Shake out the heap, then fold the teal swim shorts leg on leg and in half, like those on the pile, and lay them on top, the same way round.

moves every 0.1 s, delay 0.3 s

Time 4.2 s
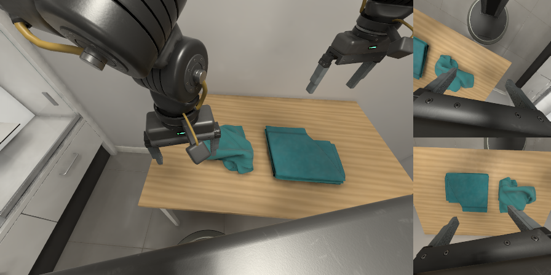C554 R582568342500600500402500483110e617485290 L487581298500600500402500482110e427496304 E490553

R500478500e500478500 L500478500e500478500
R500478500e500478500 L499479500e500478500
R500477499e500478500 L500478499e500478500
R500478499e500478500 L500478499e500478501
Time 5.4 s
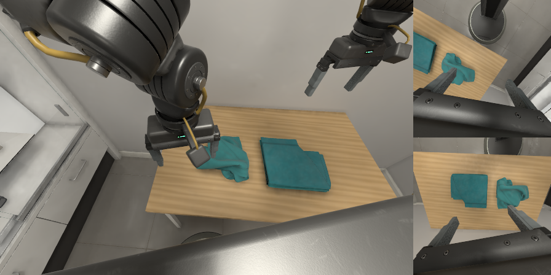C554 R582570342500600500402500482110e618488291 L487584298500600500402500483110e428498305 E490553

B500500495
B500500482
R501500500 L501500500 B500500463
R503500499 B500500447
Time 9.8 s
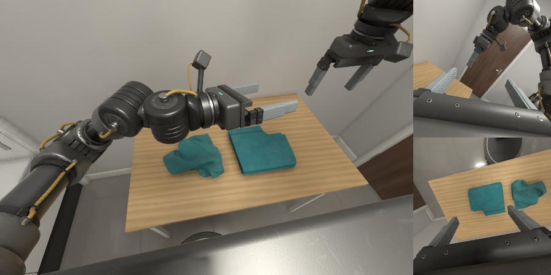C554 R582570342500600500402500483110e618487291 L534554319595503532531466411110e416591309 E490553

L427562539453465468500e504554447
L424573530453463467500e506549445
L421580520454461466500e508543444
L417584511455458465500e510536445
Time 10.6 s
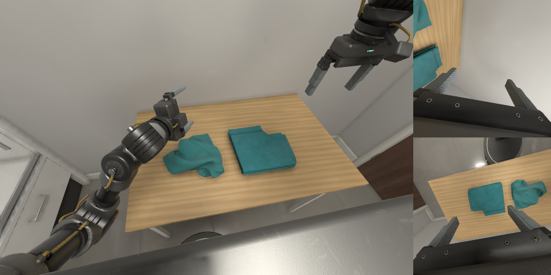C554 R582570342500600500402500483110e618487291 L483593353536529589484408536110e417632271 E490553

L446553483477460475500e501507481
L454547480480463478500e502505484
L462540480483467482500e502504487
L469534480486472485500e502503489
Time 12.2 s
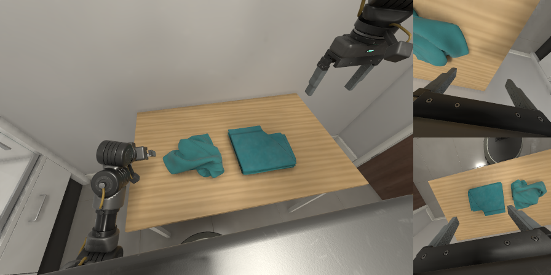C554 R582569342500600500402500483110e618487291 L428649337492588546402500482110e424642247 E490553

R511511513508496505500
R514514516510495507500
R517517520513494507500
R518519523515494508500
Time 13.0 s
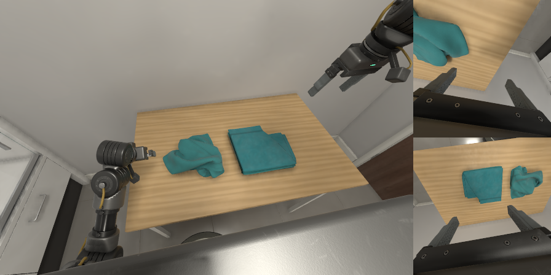C554 R590578352485597522405492471110e633501286 L428649337492588546402500482110e424642247 E490553

R517531526523499505500e529565480
R514533525522501504500e524570481
R511534523521503503500e518573482
R509535520520506501500
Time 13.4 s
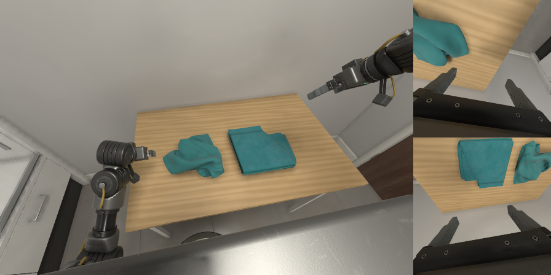C554 R597588362477587543407493464110e646520280 L428649337492588546402500482110e424642247 E490553

R505536517518507500500
R502538514515509499500e498575488
R499537511512509499500e491572490
R494536508510510499500e487569491
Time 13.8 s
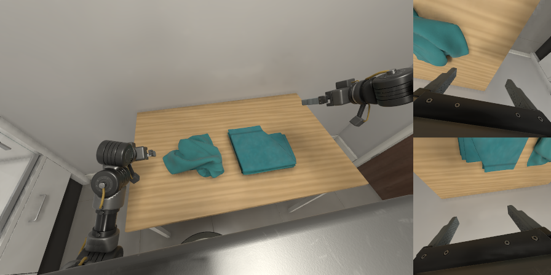C554 R602603372476569569405500467110e653547273 L428649337492588546402500482110e424642247 E490553

R491534504507510499500e483563492
R489532501504509498500e480556494
R487530500502508498500
R486527498501507498500
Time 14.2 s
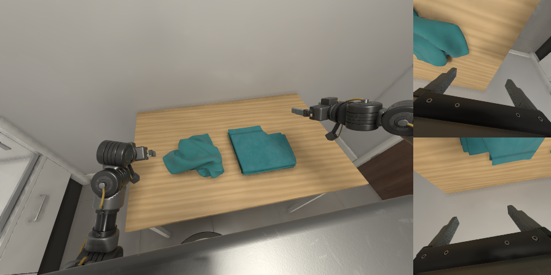C554 R602616375485559580403505478110e650576269 L428649337492588546402500482110e424642247 E490553

R486523497500506499500
R488518497500505499500
R490514498499504500500e486524498
R493510498
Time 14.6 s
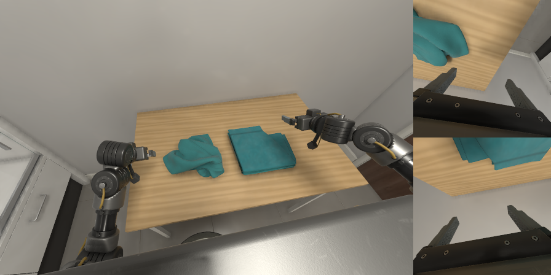C554 R597629375496556583401508490110e643595267 L428650337492588546402500482110e424642246 E490553

R496505499500501500500
L500499500
hold
hold
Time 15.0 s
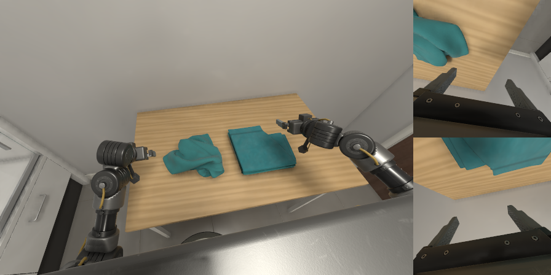C554 R593634375500557582400508495110e637605267 L428650337492588546402500482110e424642247 E490553

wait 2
R497503499499501500500
R493508497499502499500
R487514496498503499500
R479521493496504499500e475529500
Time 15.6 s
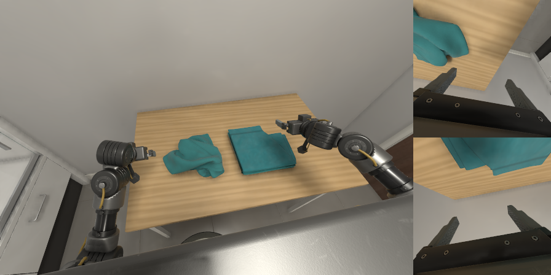C554 R593634375500556583400508495110e636605266 L428649337492588546402500482110e424642247 E490553

R471526490494505499500e466537500
R462530486492506499500e457541499
R453532481489505500500e450542501
R444531477487503500500e444541502
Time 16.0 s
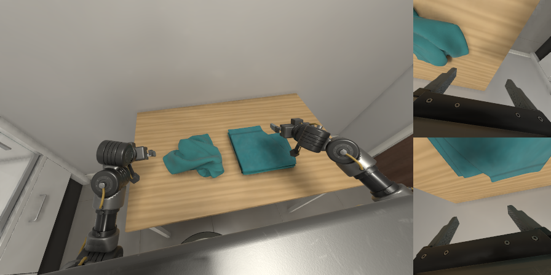C554 R588640373504559581400509498110e631612267 L428649337492588546402500482110e424642247 E490553

R436528473485501500500e438538502
R428524468483499501500e433534502
R425517465481497502500e433527503
R425510464482494503500e434521503
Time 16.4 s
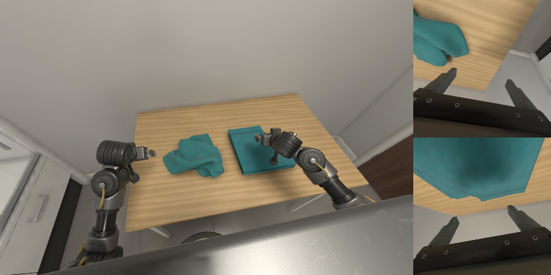C554 R568653365509571570401510503110e612628267 L428649337492588546402500482110e424642247 E490553

R429504464482492503500e437516501
R437499467485491503500e444511501
R446496470487492503500e452507501
R459495476490493503500e464504501
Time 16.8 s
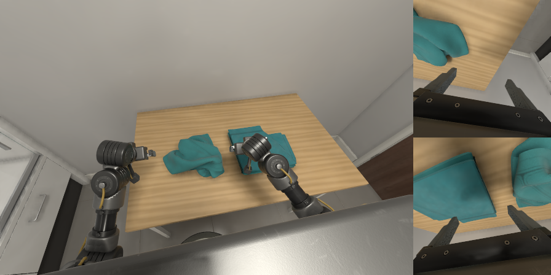C554 R539659352503586551400507495110e587639268 L428649337492588546402500482110e424642247 E490553

R473495484493495502500e475502501
R487497492496497501500e487501500
R496499497
hold
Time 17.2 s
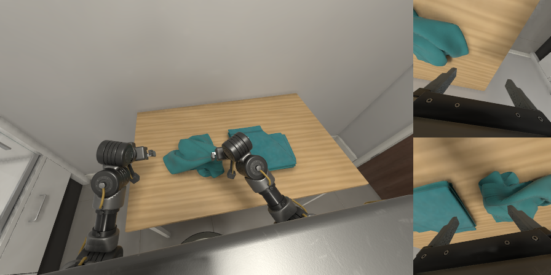C554 R519658341495593536401501484110e568643269 L428649337492588546402500482110e424642247 E490553

R500500500
hold
R500501500500500500485
R500510500499500500500
R499519501497500500470
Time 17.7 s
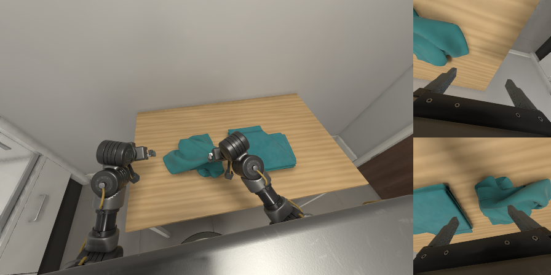C554 R517657340494594534402500482110e564643269 L428649337492588546402500482110e424642247 E490553

R498525501496500500500
R498526500496500499483
R498526500496500499500
R498525501496500499500
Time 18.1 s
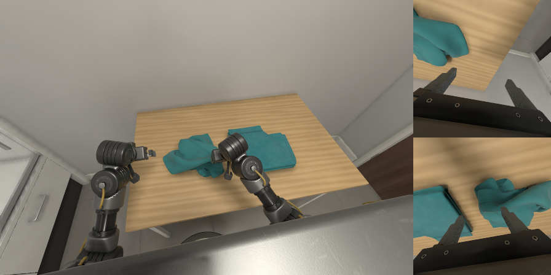C554 R517661340494595532402500482082e564643268 L428649337492588546402500482110e424642247 E490553

R499525500
R500525500
R500525500
R500523500
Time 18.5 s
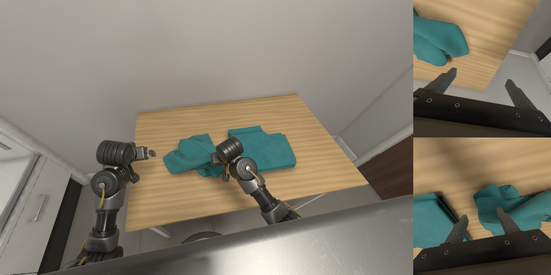C554 R516672340495596526402500482065e562643266 L428649337492588546402500482110e424642247 E490553

R500516499
hold
hold
hold
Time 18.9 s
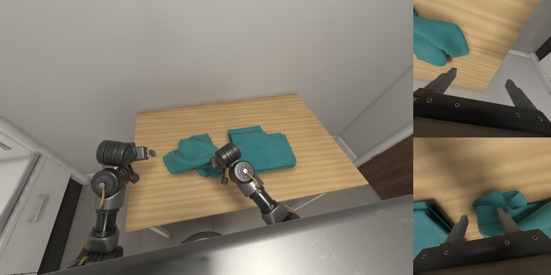C554 R516682340496597526402500482065e563644265 L428649337492588546402500482110e424642247 E490553

hold
R500501500
R500503500
R500506500
R500506500
R500506500
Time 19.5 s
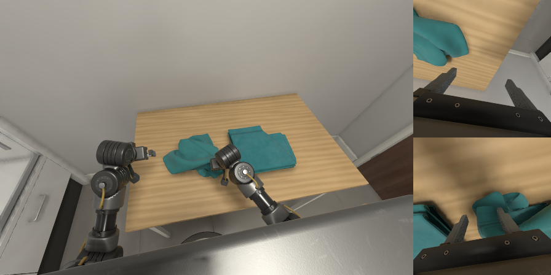C554 R516683340495597526402500482065e564644264 L428649337492588546402500482110e424642247 E490553

R500506500
R501507500
R501507500
R500507500
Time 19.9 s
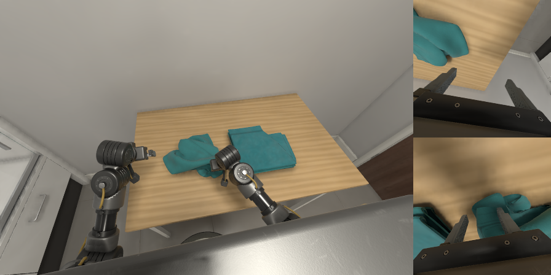C554 R516685340495597526402500482065e564644264 L428649337492588546402500482110e424642247 E490553

R500507500
R500500500
hold
hold
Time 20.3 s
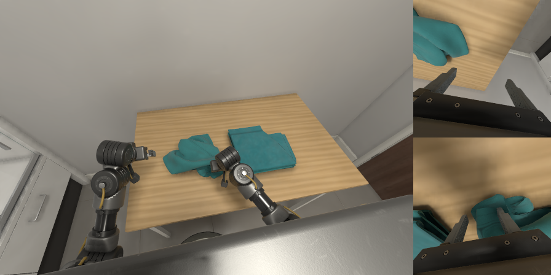C554 R516687340495596526402500482065e564644263 L428649337492588546402500482110e424642247 E490553

hold
hold
hold
R500501500500500500492
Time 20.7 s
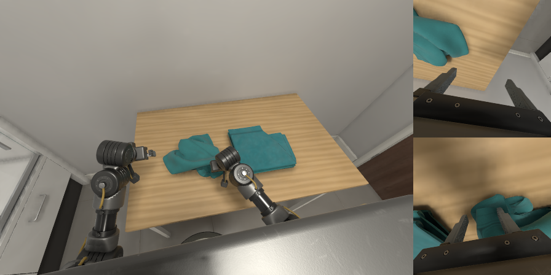C554 R516687340495596526402499482065e564644263 L428649337492588546402500482110e424642247 E490553

hold
hold
hold
R501501500500500499492
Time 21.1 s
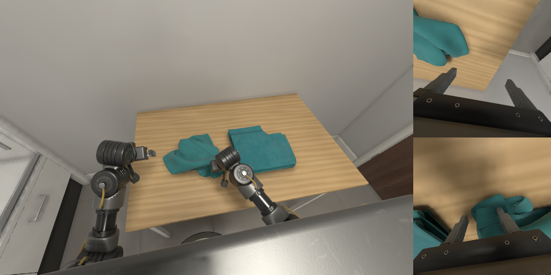C554 R516687340495596526402500482065e563644263 L428649337492588546402500482110e424642247 E490553

hold
hold
hold
R501500501500500500490
